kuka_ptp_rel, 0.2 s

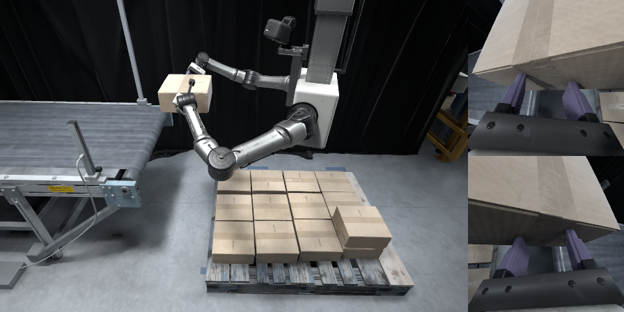R joints 75 25 -46 62 112 -78 86, 680 -121 1072, 7 90 -44, 79 21 57, 60. L joints 73 49 -57 104 90 -48 134, 605 159 1070, 51 -74 -43, -79 -21 -57, 60. Torso joints 233. Base. Camera 64 1203 1621, 21 -77 -60, -96 -27 2

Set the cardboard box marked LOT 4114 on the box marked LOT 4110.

R: PTP_REL {A1 0.19, A2 -0.13, A3 -0.10, A4 -0.30, A5 0.05, A6 -0.02, A7 -0.12}
R: GRIP(60.0)
L: PTP_REL {A1 -0.08, A2 0.03, A3 0.10, A4 0.02, A5 0.00, A6 -0.03, A7 -0.06}
L: GRIP(60.0)
SET_torso({t1 -17.9})
